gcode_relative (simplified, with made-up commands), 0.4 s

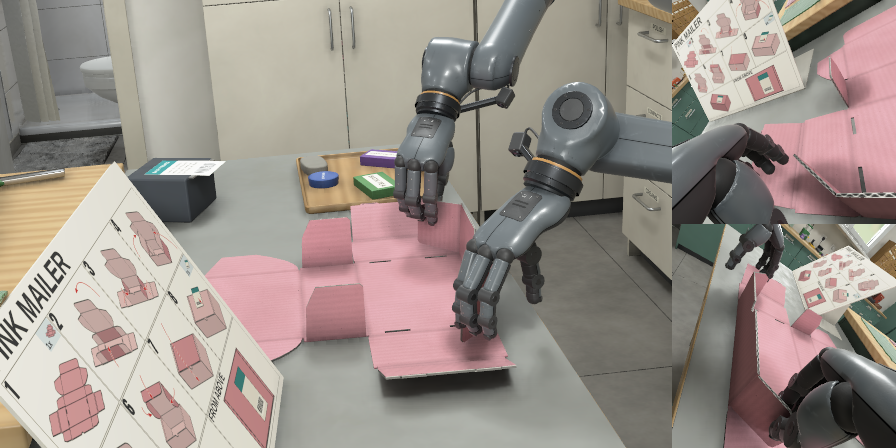R 417 -148 837, 6 1 -100, 51 86 4, 0, tips 17 41 123, 24 55 125, 6 52 123, -13 49 121. L 381 171 836, 1 0 -100, -84 -54 0, 84, tips 17 3 124, 28 -97 125, 6 -98 125, -17 -98 121. Base. Camera 586 1177 1321, -2 -94 -35, -100 5 -7

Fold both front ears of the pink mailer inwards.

T1 G91 G1 X0.0 Y0.0 Z0.0 A0.0 B0.0 C0.0 S0.4
T2 G91 G1 X0.1 Y1.6 Z0.0 A0.0 B0.0 C0.5 S51.4
T2 M100 (thumb) 0.2 -9.6 0.2
T2 M100 (index) -1.0 12.8 0.1
T2 M100 (middle) 0.0 15.4 0.0
T2 M100 (ring) 0.9 14.3 0.0
